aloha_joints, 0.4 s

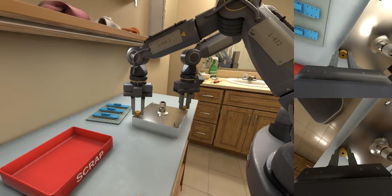R joints -27 45 9 88 -26 62 -102, 456 26 65, 0 0 -100, 48 88 0, 25. L joints -33 54 -59 76 27 67 113, 564 225 64, 1 0 -100, -73 -69 0, 25. Torso joints 462. Base. Camera 185 593 301, 63 -71 -31, -74 -68 3
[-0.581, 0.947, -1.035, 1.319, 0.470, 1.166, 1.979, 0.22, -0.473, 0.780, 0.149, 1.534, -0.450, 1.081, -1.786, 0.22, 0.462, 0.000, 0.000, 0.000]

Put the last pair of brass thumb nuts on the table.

[-0.590, 0.955, -1.058, 1.315, 0.488, 1.179, 2.082, 0.18, -0.457, 0.778, 0.176, 1.532, -0.466, 1.093, -1.887, 0.17, 0.462, 0.000, 0.000, 0.000]
